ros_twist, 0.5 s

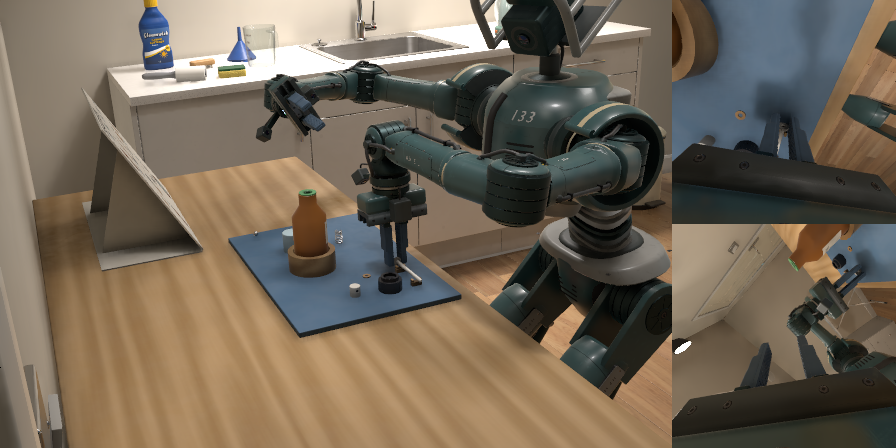R 454 -136 244, -1 100 0, -51 -1 -86, 37. L 390 87 30, -1 6 -100, -100 -3 1, 13. Base. Camera 913 1302 613, -30 -88 -36, -94 35 -6

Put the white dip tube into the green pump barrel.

right_twist: {linear: {x: 0.000, y: 0.000, z: 0.000}, angular: {x: 0.00, y: 0.00, z: 0.00}}
right_gripper: {position: 0.037}
left_twist: {linear: {x: 0.035, y: -0.025, z: 0.149}, angular: {x: -0.88, y: -0.17, z: 0.58}}
left_gripper: {position: 0.009}
cmd_vel: {linear: {x: 0.000, y: 0.000}, angular: {z: 0.000}}
